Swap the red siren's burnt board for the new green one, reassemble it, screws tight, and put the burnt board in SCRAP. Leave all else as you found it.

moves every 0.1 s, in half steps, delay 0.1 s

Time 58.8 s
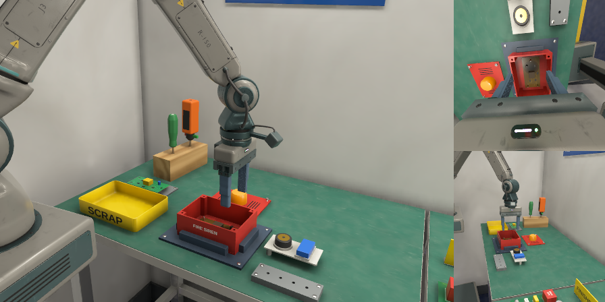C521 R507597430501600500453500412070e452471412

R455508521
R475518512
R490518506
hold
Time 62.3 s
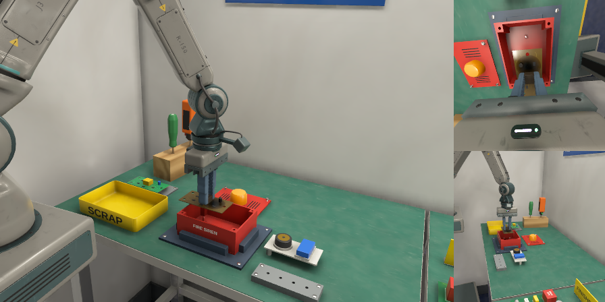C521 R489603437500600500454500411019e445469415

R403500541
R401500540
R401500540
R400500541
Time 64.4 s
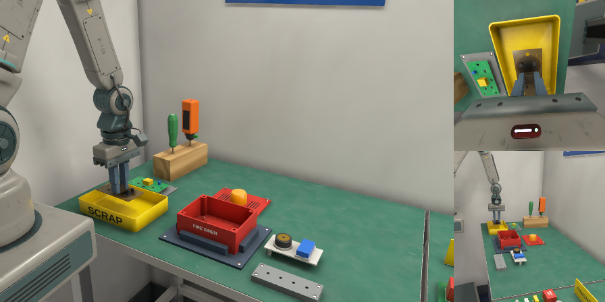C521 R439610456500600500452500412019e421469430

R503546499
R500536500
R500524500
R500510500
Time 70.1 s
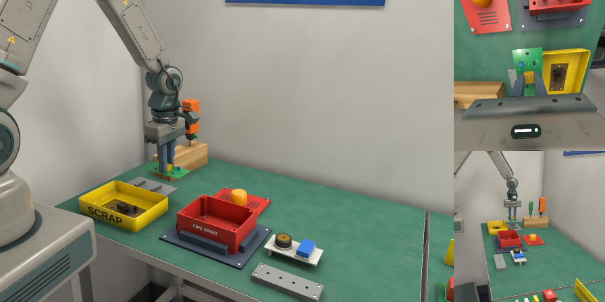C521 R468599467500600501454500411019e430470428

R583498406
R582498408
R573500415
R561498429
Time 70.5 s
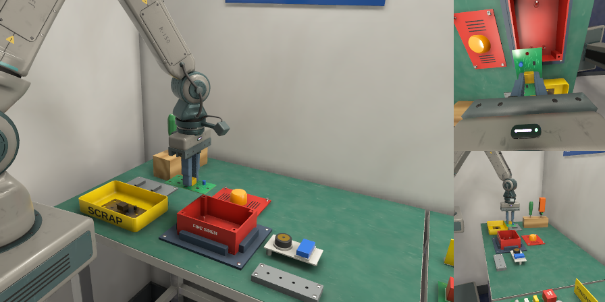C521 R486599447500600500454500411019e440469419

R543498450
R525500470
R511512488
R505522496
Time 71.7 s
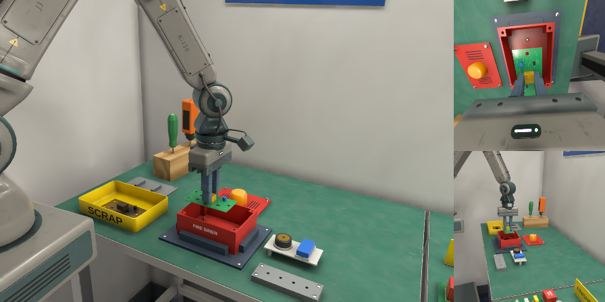C521 R496602435500600500454500411019e448471416

R522522489
R525538487
R519548490
R509548496
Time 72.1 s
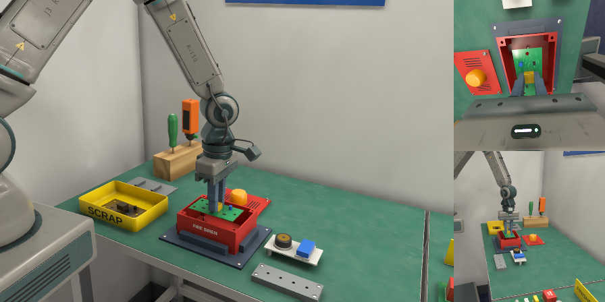C521 R500608433500600500454500411019e453474416

R503542499
R500532500
R500524500
R500520500
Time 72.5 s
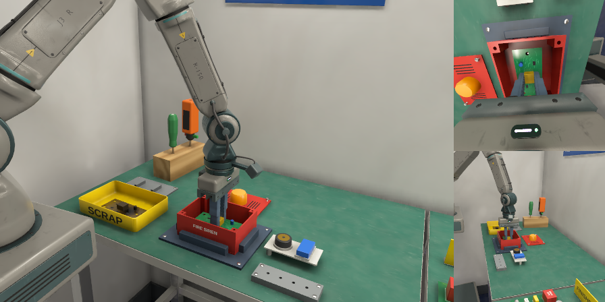C521 R501616433500600500454500411019e459480419

R500518500
hold
hold
hold
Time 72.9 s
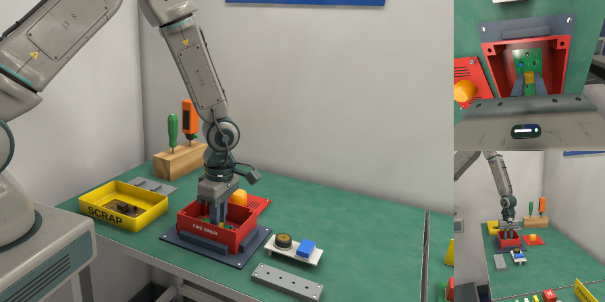C521 R501619432500600500453500412019e461482420

R500500500500500500540
R500500500500500500540
R500500500500500500526
hold
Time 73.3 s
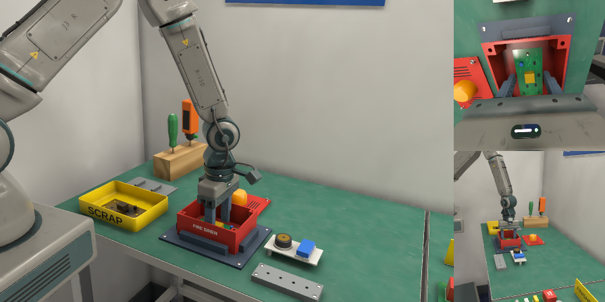C521 R501619433500600500453500412061e462482420

hold
hold
R500490500
R500470500e485480485
R500446500
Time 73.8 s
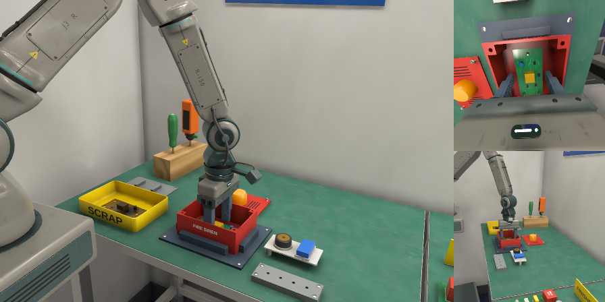C521 R501618433500600500453500412065e461482420

R501426498
R513428493
R534448484
R561470472
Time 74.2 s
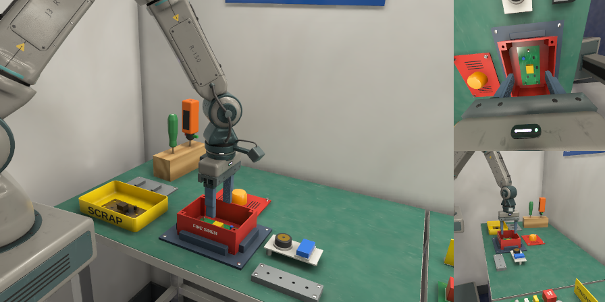C521 R503603432500600500453500412065e454473414

R587486461
R600494454
R603496453
R591496458
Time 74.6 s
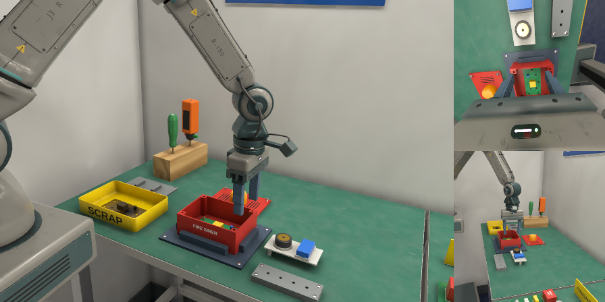C521 R519600425500600500453500412065e461477411

R573500467
R549510477
R527518487
R512518495
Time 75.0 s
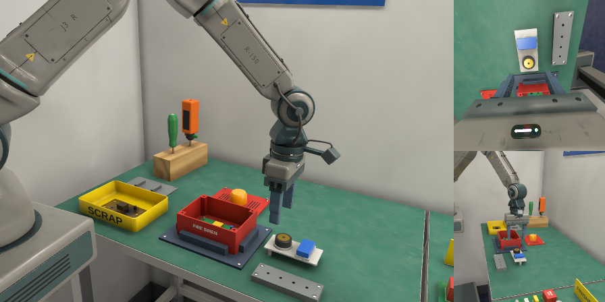C521 R535601417499600500453500412065e470483408

hold
hold
hold
R500500500
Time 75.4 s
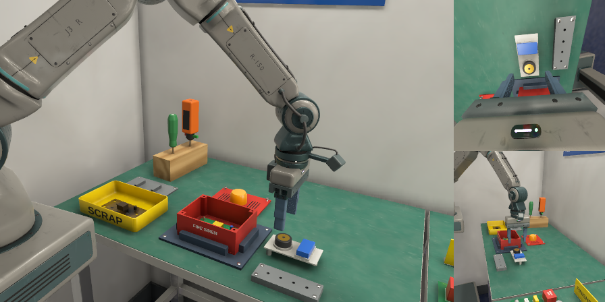C521 R537603417500600500453500412065e472485408

hold
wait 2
R509512496500500500510
R518526492
R525540488
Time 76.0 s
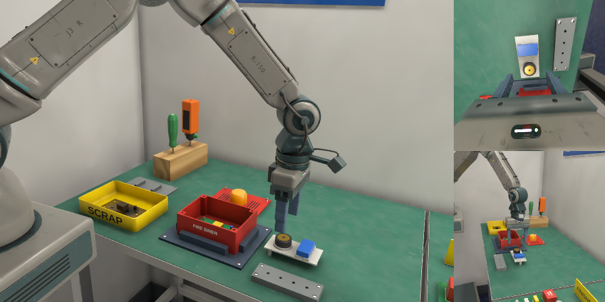C521 R538605416500600500453500412075e473486408

R525548488
R515552492
R509548496
R503540499
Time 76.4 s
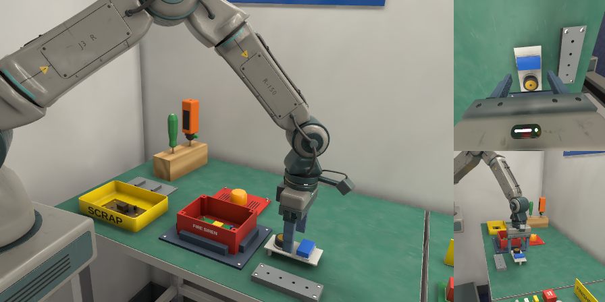C521 R542615414499600500453500412075e479494407

R500532500
R500520500
hold
hold
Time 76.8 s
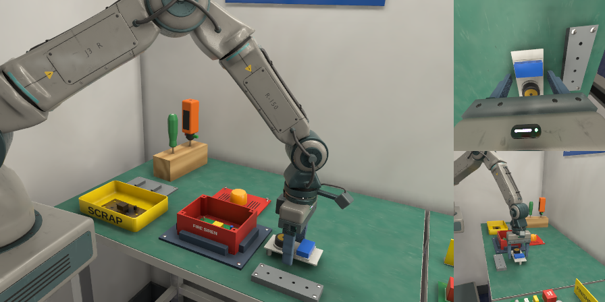C521 R543621414500600500453500412075e482498408

hold
R500498500501500498460
R500498500501500498460
R498500499500500500460
R500500500499500502490
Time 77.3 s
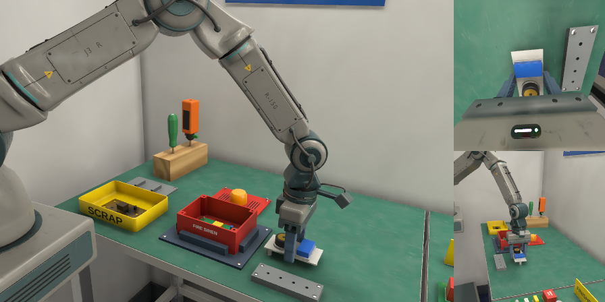C521 R543621414500600500453501412055e482498408

R500488500500500500490
R499468502500500500490
R497446501
R498434499
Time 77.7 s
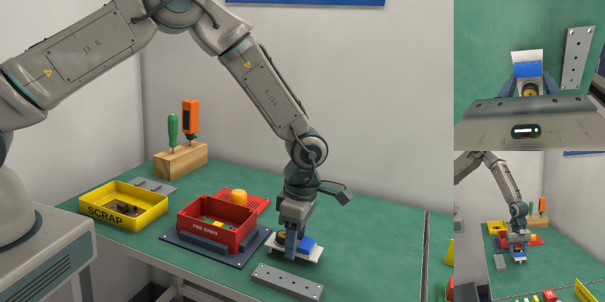C521 R543618414500600500453500412055e481496408

R495430502
R486432504
R469440515
R445452527
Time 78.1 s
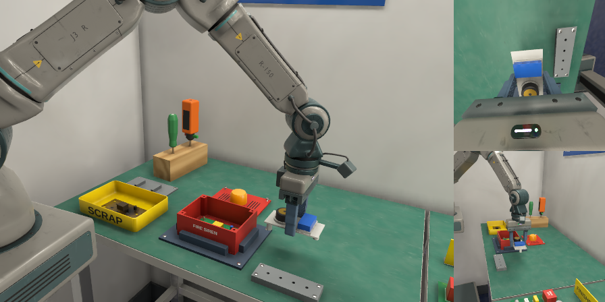C521 R541604415500600500453500412055e474487407

R420470539
R400486546
R390496552
R387498553
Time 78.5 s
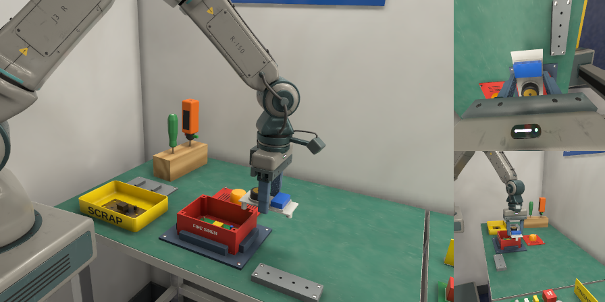C521 R525596422500600500453500412055e462477409

R394498549
R405498544
R427498533
R454498523
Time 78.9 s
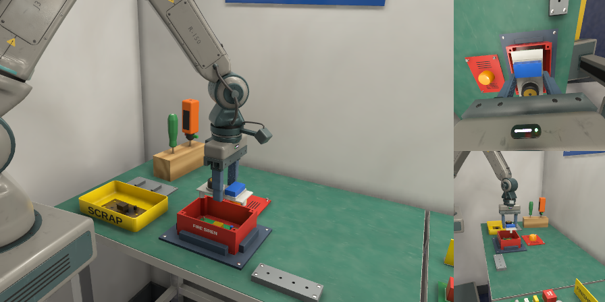C521 R502596432501600500453500412055e448470413

R475506512
R491518504
R497520501
hold
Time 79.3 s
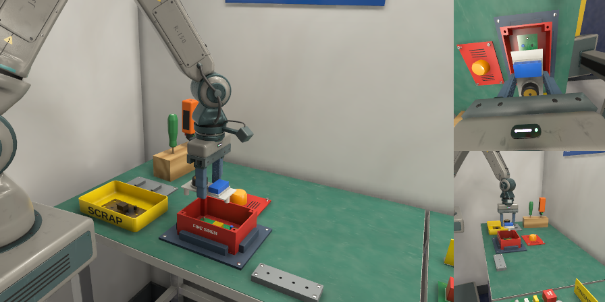C521 R495598435500600500453500412055e446469414

hold
R503498499
hold
hold
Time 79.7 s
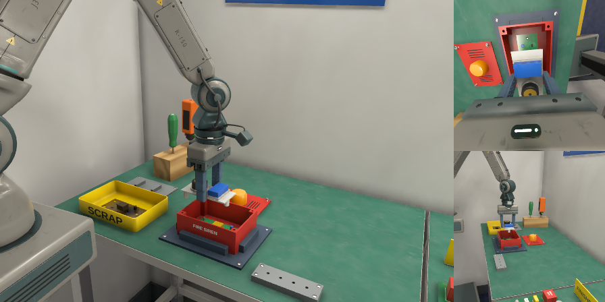C521 R496599435500600500453500412055e446470415

hold
R513508493
R525520487
R528536486
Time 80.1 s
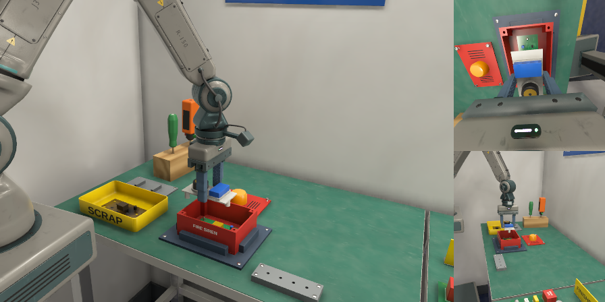C521 R498600434500600500453500412055e449471415

R523546487
R511548492
R504544497
R500534500
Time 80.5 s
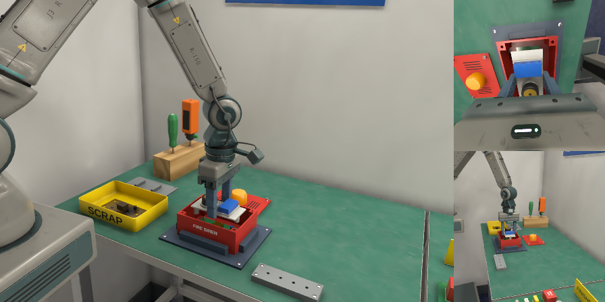C521 R501609432500600500453500412055e456476417

R500524500
R500518500
R500516500
R500510500
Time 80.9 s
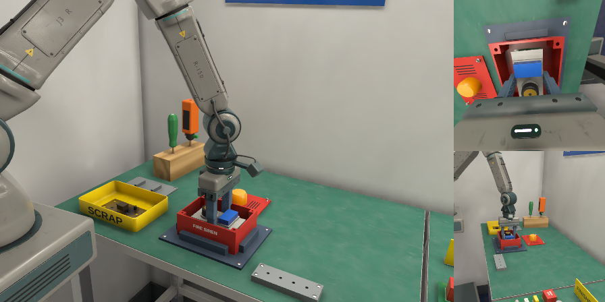C521 R501615432500600500453500412055e459480418

hold
hold
R502500501501500498510
hold
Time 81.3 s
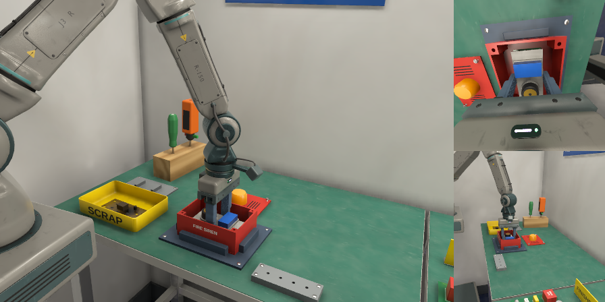C521 R501616432500600500453500412055e460481419

hold
hold
R498496499
R498478499
R498456499e477472483
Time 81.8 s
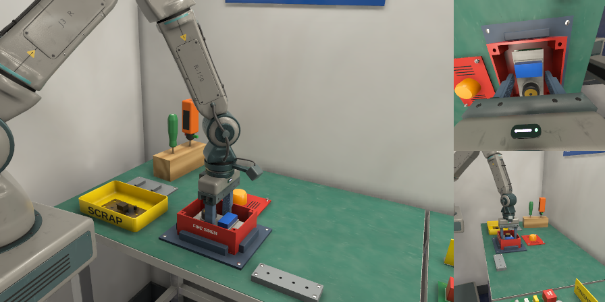C521 R502616432501600500453500412065e460480419

R499438502500498500500
R500434504499494502500
R504452514501482503500
R507476524503470504500
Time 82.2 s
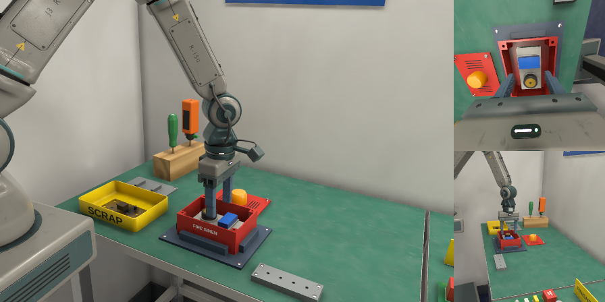C521 R501604433500600500455500411065e454474415

R512492536502456505500
R515498544501446507500
R515500549501440507500
R515500549501438507500
